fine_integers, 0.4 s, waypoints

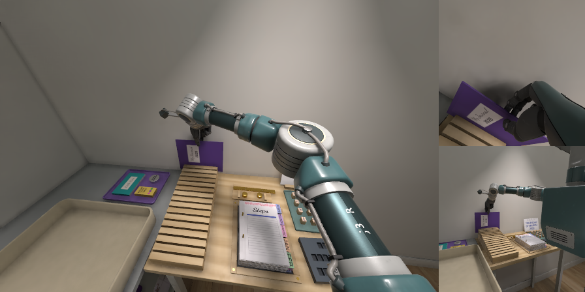R 703 92 236, 4 -1 -100, 99 -11 4, 8, tips 15 35 124, 24 58 126, 6 58 125, -10 40 66, -21 39 60. Base. Camera 144 -1 580, 84 0 -55, 0 -100 0
70259,9176,23632,23159,20730,423,834,1533,3505,12423,2395,5837,12570,618,5840,12525,-959,4020,6603,-2118,3943,5990,0,0,0

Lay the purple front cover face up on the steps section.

70255,9175,23619,23149,20732,423,0,1533,4005,12423,2399,5149,12577,618,5312,12530,-980,4018,6690,-2043,3937,5941,40,51,-7
